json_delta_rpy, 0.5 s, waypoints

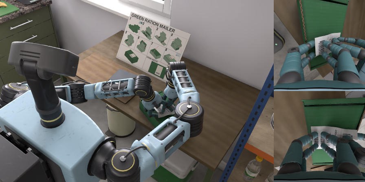R 588 -124 942, 0 -1 -100, -90 44 -1, 6, tips 19 -11 131, 19 11 131, -19 11 131, -19 -10 131. L 521 -88 953, 42 -15 -90, 80 -40 44, 16, tips 19 16 131, 19 -16 131, -19 -19 131, -19 15 131. Base. Camera -207 -466 1815, 61 42 -68, 57 -82 1

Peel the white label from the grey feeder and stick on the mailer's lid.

{"right": {"position": {"x": -0.5, "y": -0.3, "z": -5.8}, "rotation": {"roll": 0.5, "pitch": 0.3, "yaw": 0.1}, "grip": 0.10, "thumb": {"thumb_x": 0.6, "thumb_y": -4.6, "thumb_z": 1.7}, "index": {"index_x": 0.0, "index_y": 0.9, "index_z": 0.5}, "middle": {"middle_x": 0.0, "middle_y": 0.2, "middle_z": 0.0}, "ring": {"ring_x": 0.0, "ring_y": -5.8, "ring_z": 2.0}}, "left": {"position": {"x": -6.3, "y": -0.2, "z": 1.0}, "rotation": {"roll": 4.7, "pitch": 11.6, "yaw": 0.6}, "thumb": {"thumb_x": 0.0, "thumb_y": 1.1, "thumb_z": -0.1}, "index": {"index_x": 0.0, "index_y": 0.5, "index_z": 0.0}, "middle": {"middle_x": 0.0, "middle_y": 2.3, "middle_z": 0.2}, "ring": {"ring_x": 0.0, "ring_y": 2.1, "ring_z": 0.0}}, "base": {"forward": -0.1, "left": -0.2, "turn_left": 0.0}}
